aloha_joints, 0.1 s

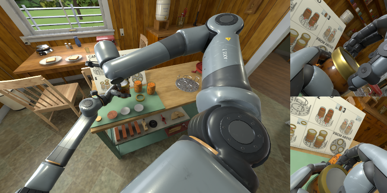R joints 103 78 -95 132 73 -92 121, 530 -206 231, 0 1 -100, 68 -73 -1, 64, tips 18 6 124, 27 86 125, 6 86 124, -14 42 56. L joints 40 15 -48 74 -64 31 -170, 518 -224 178, -44 -89 -11, -90 44 4, 83, tips 17 3 123, 28 -96 124, 6 -96 124, -17 -97 121. Torso joints 608. Base. Head -37 46. Camera 115 -49 564, 55 -42 -72, -60 -80 0
[0.706, 0.267, -0.839, 1.299, -1.115, 0.533, -2.963, 0.86, 0.017, 0.003, 0.123, 0.028, -0.096, 0.124, 0.006, -0.096, 0.124, -0.017, -0.097, 0.121, 1.803, 1.363, -1.662, 2.296, 1.273, -1.606, 2.109, 0.66, 0.018, 0.006, 0.124, 0.027, 0.086, 0.125, 0.006, 0.086, 0.124, -0.014, 0.042, 0.056, 0.608, 0.000, 0.000, 0.000, -0.645, 0.804]

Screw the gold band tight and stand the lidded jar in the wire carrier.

[0.712, 0.309, -0.827, 1.311, -1.103, 0.562, -2.933, 0.92, 0.017, 0.006, 0.123, 0.028, -0.099, 0.124, 0.006, -0.099, 0.124, -0.017, -0.098, 0.121, 1.806, 1.359, -1.658, 2.294, 1.282, -1.617, 2.120, 0.51, 0.019, 0.040, 0.119, 0.027, 0.069, 0.124, 0.005, 0.071, 0.121, -0.013, 0.042, 0.056, 0.608, 0.000, 0.000, 0.000, -0.645, 0.804]
